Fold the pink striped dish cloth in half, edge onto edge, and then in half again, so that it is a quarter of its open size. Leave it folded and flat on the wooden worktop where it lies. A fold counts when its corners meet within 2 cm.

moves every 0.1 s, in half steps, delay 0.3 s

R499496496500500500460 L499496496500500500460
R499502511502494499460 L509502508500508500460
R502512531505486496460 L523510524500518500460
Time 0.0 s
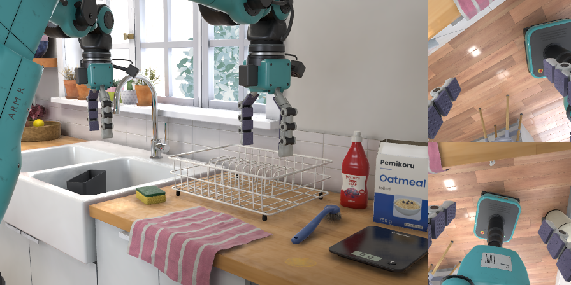C510 R522540468500600500545500411116e458469382 L434542531500600500544500410116e395460433

R503522554510476492500 L539520546500530500460
R505530572512468492460 L550526561500538500460
R506532580514464491460 L556528568500544500460
R506532582516462491465 L558528567502546499467
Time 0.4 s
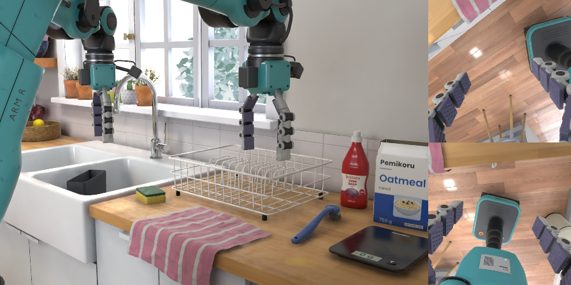C510 R522542473502600502551501414077e458470385 L437544534500600500536500407072e397460438

R506532580515462489500 L558530567502548499500
R506532580515462489500 L558530567502546499500
R506532580515462489500 L556530568502546499500
R506534582516462491500 L559530569501546497500
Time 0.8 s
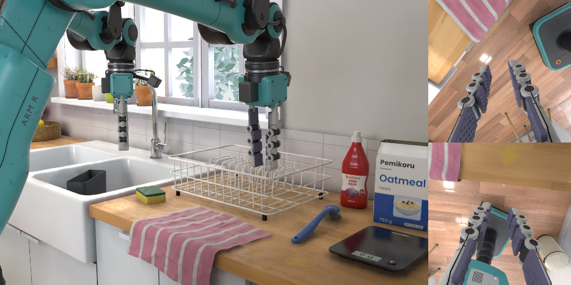C510 R523547486505599510567504426027e460473389 L446549545500600500514500401028e402462448

R508534582516462491500 L559530569501546497500
R508534582516464491500 L559528569500546500500
R508534582515464489500 L559528569500546500500
R506534582515462489500 L559530569502546499500
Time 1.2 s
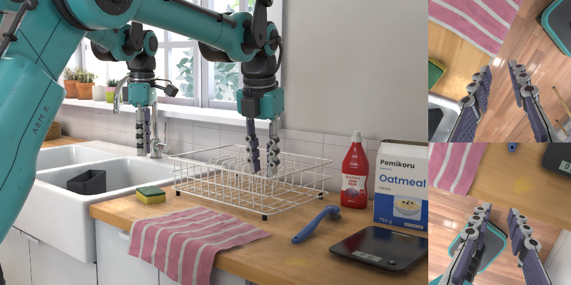C510 R525555502508597521584505446027e463479398 L457556559500600500482500402028e411469466

R506534582515462489500 L559530569502546499500
R506532582514462491500 L556530568502548499500
R508532582514462491500 L556530568502548499500
R510534581516462491500 L556530568501546497500
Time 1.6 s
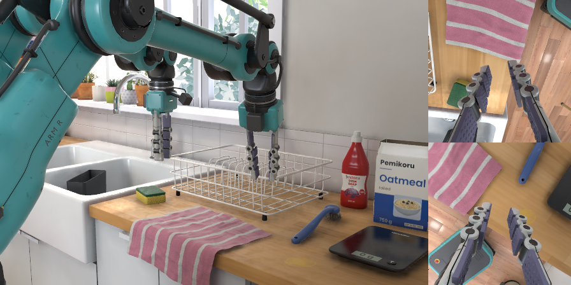C510 R526560515508595530593503463027e466485403 L467561571500600499459499409028e417476476

R508538580516464491500 L558534567501544497500
R508546575514466491500 L556542566501542497500
R505560559508474493500 L547556552502534499500
R505572534503484497500 L530572532502520499500
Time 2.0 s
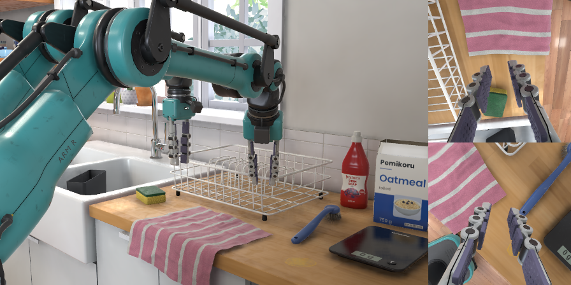C510 R528568532505591540599500489027e471498414 L478568585500600499432499427028e427492491

R502574512500494500500 L515574514
R499562498499498503500 L506564504
R498542494 L502542499
R499522496498500501500
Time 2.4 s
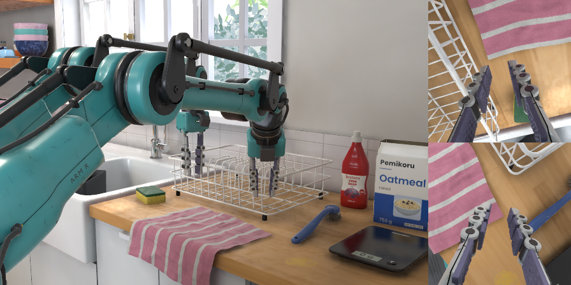C510 R529580540502590543600497501027e474510420 L485580592500600499422499438028e432506498

hold
L499496498
hold
hold
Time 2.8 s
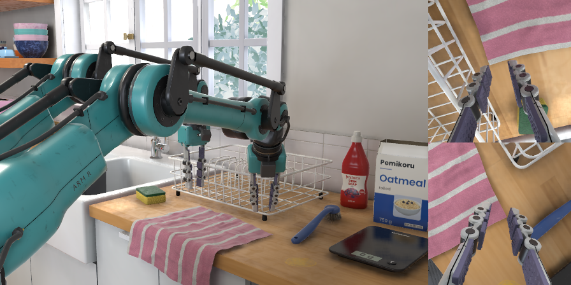C510 R529586540501590543600498501027e475513421 L485586593500600500422500438028e432508499

hold
R499494496
R498492494 L498492494
hold
R498492494 L498492494
hold
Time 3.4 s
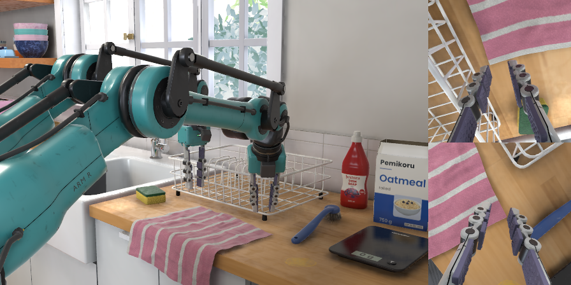C510 R529586540501591542600498501027e475513421 L485586593500600500422500438028e433508499

hold
hold
R501522502501500502500 L499524498
R500548506 L502552499
R503568508503498503500 L504572501500498500500
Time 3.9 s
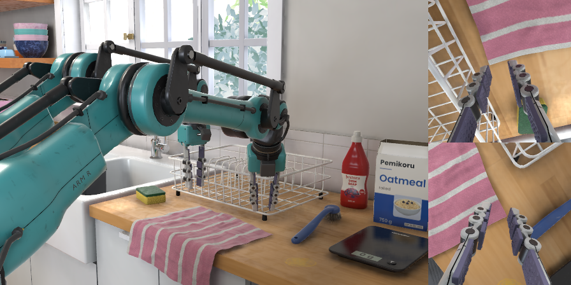C510 R529585540501591542600498501027e474512421 L485585592500600500422500438028e432508499

R503570508 L504574501
R501560502 L501562497
R499544498 L499546496
R497524497 L499524496
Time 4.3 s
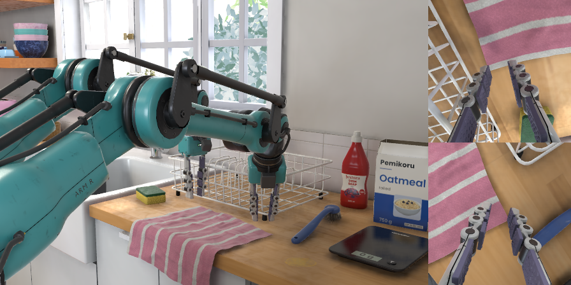C510 R530596542500590543600500501027e476518422 L486596593500600500422500437028e434512501

hold
R499502498
hold
hold
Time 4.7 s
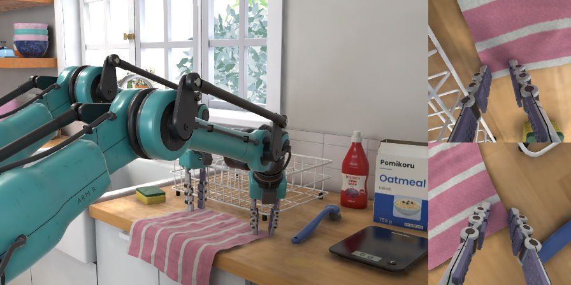C510 R529601541500590544600500502027e477521423 L486602593500600500422500437028e434514502

R497502503500500500473 L499500498500500500472
R494500506
R492500507
hold
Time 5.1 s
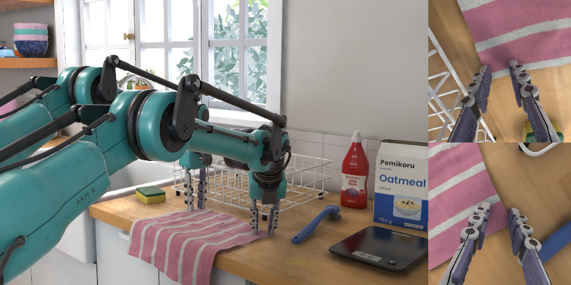C510 R529601542500590544600500502027e477522423 L486602593500600500422500437027e434515502

hold
hold
hold
hold
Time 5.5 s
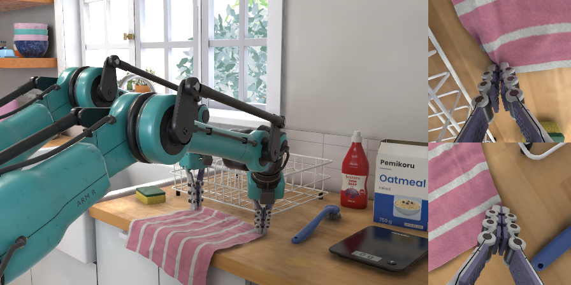C510 R529602543500590544600500502000e476523424 L486602593500600500422500437002e434515502

hold
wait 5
R496478495500500500536
R493462492
R491452491
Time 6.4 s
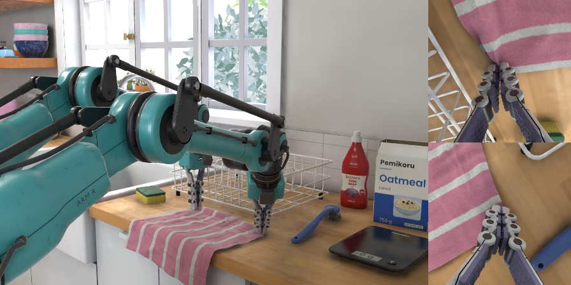C510 R529602543500590544600500502000e476523424 L486602593500600500422500437002e434515502

R491456491
R494470494
R498482494
R499492496
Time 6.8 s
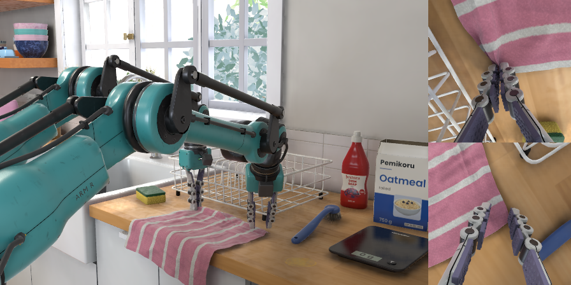C510 R528597542500590544600500502036e475519423 L486602593500600500422500437002e434515502

hold
hold
R496516499496500499500
R492536501490500501500
R490544501
